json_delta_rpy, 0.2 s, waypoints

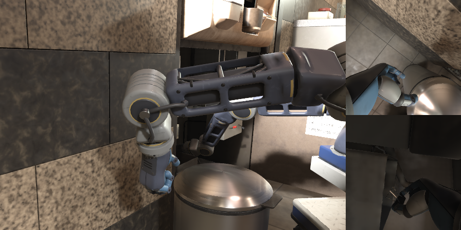R 697 -699 198, 16 -75 -64, 97 -2 26, 13, tips 14 22 104, 14 57 105, 5 38 52, -9 36 47. L 807 61 432, -57 -67 -48, -44 -24 87, 31, tips 12 -9 104, 12 -70 105, 5 -37 62, -9 -34 55. Camera 885 635 680, -14 -97 -20, -99 14 3

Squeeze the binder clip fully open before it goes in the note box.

{"right": {"position": {"x": 27.3, "y": -6.7, "z": -28.0}, "rotation": {"roll": 3.3, "pitch": 5.2, "yaw": 4.2}, "grip": 0.01, "thumb": {"thumb_x": 1.2, "thumb_y": 18.2, "thumb_z": -5.3}, "index": {"index_x": 1.9, "index_y": -15.8, "index_z": -4.5}, "middle": {"middle_x": 0.0, "middle_y": 0.0, "middle_z": -0.1}, "ring": {"ring_x": 0.0, "ring_y": -0.4, "ring_z": 0.3}}, "left": {"position": {"x": 0.0, "y": 0.1, "z": -0.2}, "rotation": {"roll": 0.0, "pitch": -0.1, "yaw": 0.0}, "thumb": {"thumb_x": 0.0, "thumb_y": 0.3, "thumb_z": -0.1}, "index": {"index_x": 0.0, "index_y": -0.3, "index_z": -0.1}, "middle": {"middle_x": 0.0, "middle_y": -0.2, "middle_z": -0.4}, "ring": {"ring_x": 0.0, "ring_y": 0.6, "ring_z": -0.8}}}
